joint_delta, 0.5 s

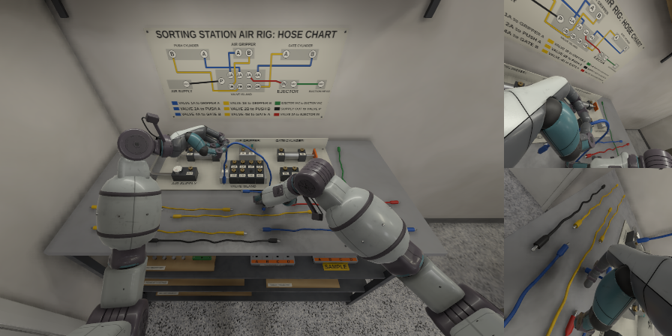R joints 31 35 -36 121 44 -78 -47, 557 -100 41, 41 -21 -89, 7 98 -20, 75, tips 20 10 153, 27 83 155, 12 127 156. L joints 26 13 3 116 68 -84 48, 604 76 263, -19 -92 -33, -98 14 17, 0, tips 24 -47 134, 28 -65 136, 9 -56 78. Torso joints 560. Base. Head 0 45. Camera 121 0 663, 71 0 -71, 0 -100 0

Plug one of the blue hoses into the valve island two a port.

R500500500500500500500515t500500500i500500500m495531491 Lt504477486i505521484m500500501 B500500500
